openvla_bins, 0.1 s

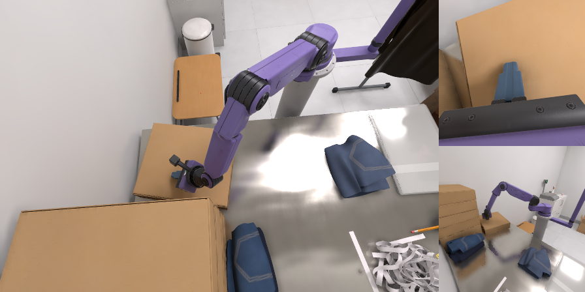R -155 107 756, -62 9 78, 30 -89 35, 0. Camera 818, -7 -39 -92

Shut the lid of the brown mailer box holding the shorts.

132 126 119 128 128 128 109
